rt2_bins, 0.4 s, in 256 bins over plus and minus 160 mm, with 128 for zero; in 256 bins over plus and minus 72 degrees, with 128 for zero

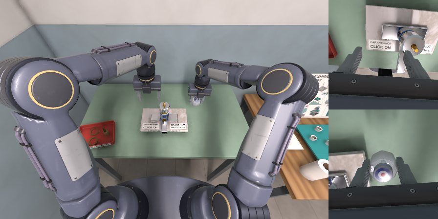R 552 -181 114, 0 0 -100, -1 -100 0, 47. L 481 68 219, 0 0 -100, -1 -100 0, 76. Base. Head 0 52. Camera 48 -1 691, 61 0 -79, 0 -100 0

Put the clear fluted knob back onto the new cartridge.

0 109 177 180 128 128 128 168 128 202 120 128 128 128 78 128 128 128 128 128
